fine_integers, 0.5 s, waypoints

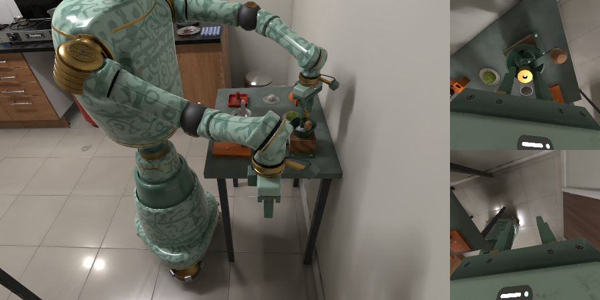R 541 -343 991, 2 -1 -100, 18 -98 2, 46. L 593 141 929, 0 1 -100, -51 -86 0, 38. Base. Camera 599 -757 1546, -26 70 -67, 96 28 -8
54123,-34258,99128,31149,2801,268,4631,59293,14069,92917,-30263,8234,90,3790,0,0,0

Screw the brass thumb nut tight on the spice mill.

54199,-34219,99049,31148,2804,267,4631,59284,14059,92938,-30051,-8954,8,3790,-6,-12,-2
